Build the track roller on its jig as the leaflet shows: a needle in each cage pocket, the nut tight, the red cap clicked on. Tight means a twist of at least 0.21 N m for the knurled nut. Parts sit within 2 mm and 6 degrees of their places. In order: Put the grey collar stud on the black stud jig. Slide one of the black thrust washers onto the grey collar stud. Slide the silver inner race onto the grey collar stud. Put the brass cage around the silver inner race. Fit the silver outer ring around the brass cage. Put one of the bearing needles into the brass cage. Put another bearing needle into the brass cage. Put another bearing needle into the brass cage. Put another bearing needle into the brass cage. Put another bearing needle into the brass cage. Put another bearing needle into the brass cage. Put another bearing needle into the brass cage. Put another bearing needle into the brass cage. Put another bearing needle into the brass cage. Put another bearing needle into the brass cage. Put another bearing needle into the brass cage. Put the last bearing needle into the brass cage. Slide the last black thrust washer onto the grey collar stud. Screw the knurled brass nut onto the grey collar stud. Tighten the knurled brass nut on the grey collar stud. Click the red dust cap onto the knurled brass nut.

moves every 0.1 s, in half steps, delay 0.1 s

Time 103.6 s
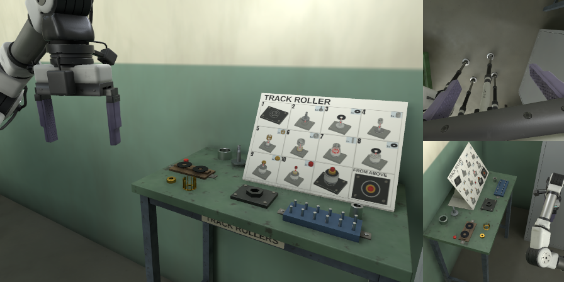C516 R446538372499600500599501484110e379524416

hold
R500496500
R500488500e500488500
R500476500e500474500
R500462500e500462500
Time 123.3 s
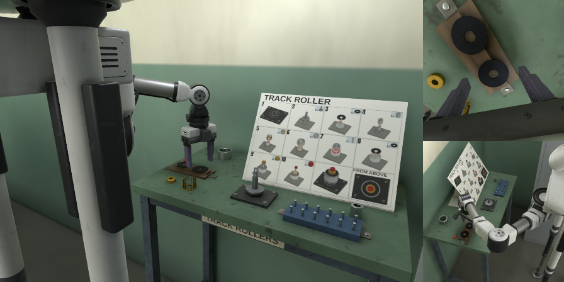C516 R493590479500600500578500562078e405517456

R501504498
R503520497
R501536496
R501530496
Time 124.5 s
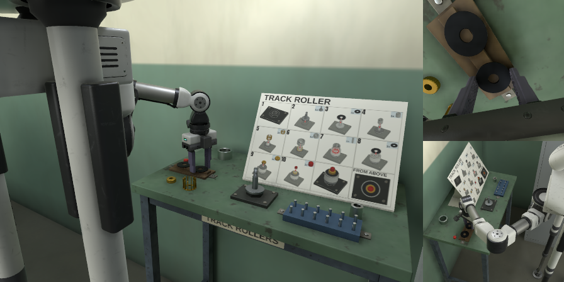C516 R493595478500600500578500562051e406519457

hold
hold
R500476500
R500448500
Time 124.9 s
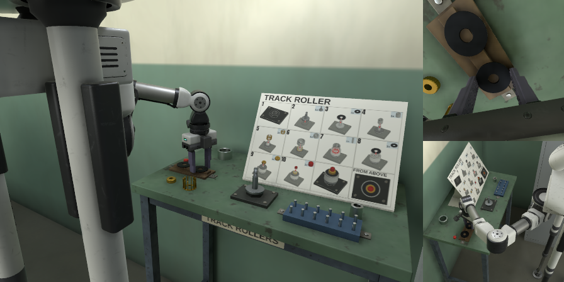C516 R493595478500600500578500562051e406519457

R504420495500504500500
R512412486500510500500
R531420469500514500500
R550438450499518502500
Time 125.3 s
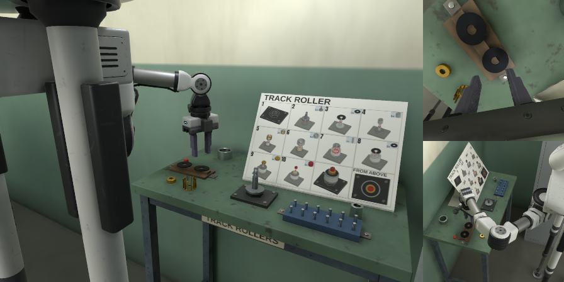C516 R495579476501600501581499559041e406512455

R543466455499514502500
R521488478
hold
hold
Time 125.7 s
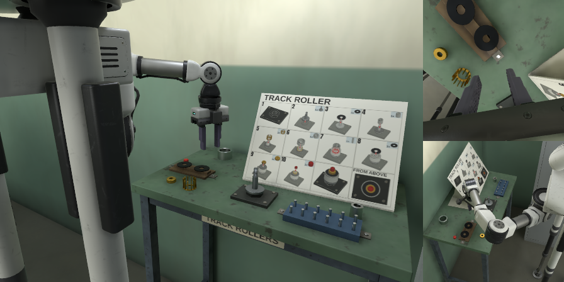C516 R502572469500600500585500552041e411508456

R486500517500496500537
R474502533500492500500
R467512543500490500500
R471528538500490500500
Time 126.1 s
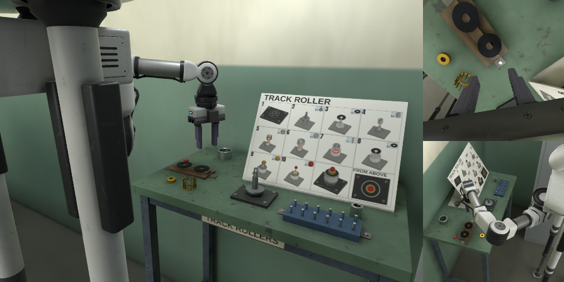C516 R498573474500600500583500556054e409508455

R478554529500488500500
R489572517500488500500
R496570507
R499552502
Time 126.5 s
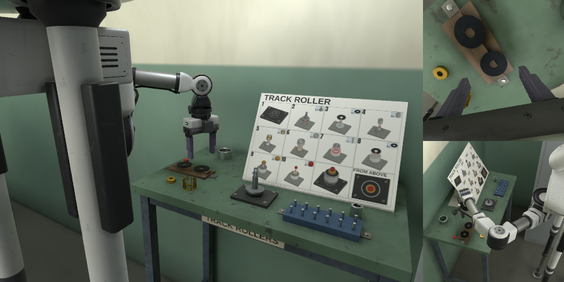C516 R495584479500600500579500562078e407513456

R498528499
R500510500
R500500500500498500500
hold
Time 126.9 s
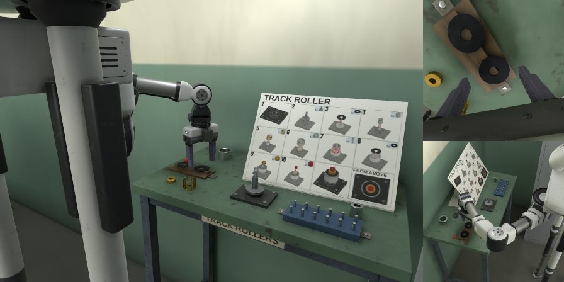C516 R495589479500600500578500562078e407516457

R500500500
R500504500
R500520503
R499536504
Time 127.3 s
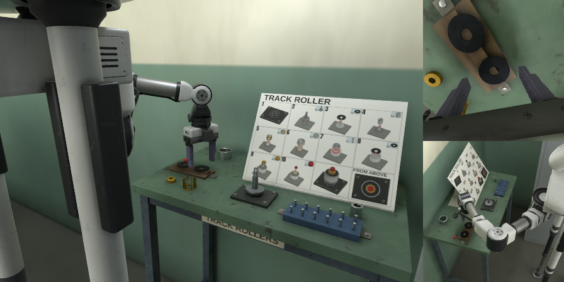C516 R494590479500600500578500563078e407516457

R499530504
R499514502
hold
R500500500500500500463
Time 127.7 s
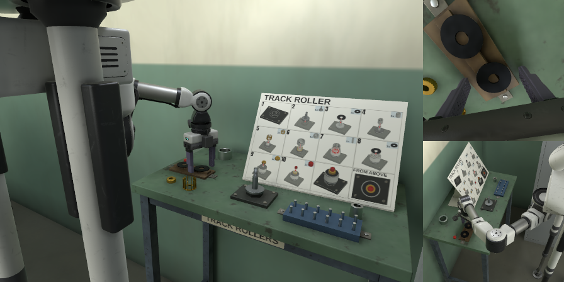C516 R494595480500600500578500563078e407519458

hold
hold
hold
hold
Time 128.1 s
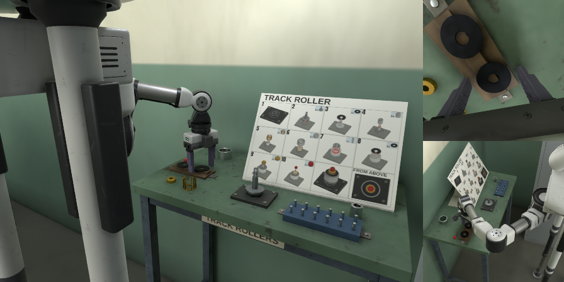C516 R494595480500600500578500563067e407519458

hold
hold
hold
hold
